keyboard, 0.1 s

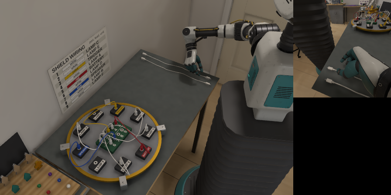R 311 1069 1224, 52 79 -33, -53 0 -85, 13, tips 15 27 124, 16 67 125, 6 44 75, -10 40 66, -21 39 60. Base. Camera 1142, 0 72 69, 100 0 0

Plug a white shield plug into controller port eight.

> d3 f3 s1
